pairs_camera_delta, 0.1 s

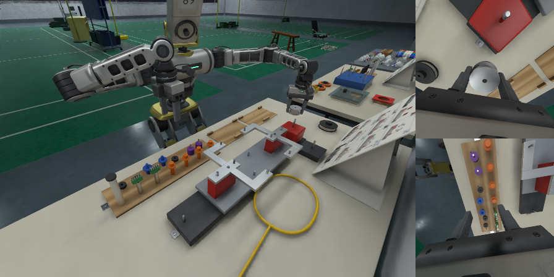R -129 -85 654, -1 81 59, 73 41 -55, 58. L 435 -140 942, -1 81 58, -96 -17 22, 56. Base. Camera 559, 1 -81 -58

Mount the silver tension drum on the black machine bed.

R: position x=+0 y=+0 z=+0 | L: position x=-15 y=+9 z=-47 rotation rx=+0.0 ry=+2.0 rz=+1.5 grip=-10 | base forward=+0 left=+0 turn_left=+0.0
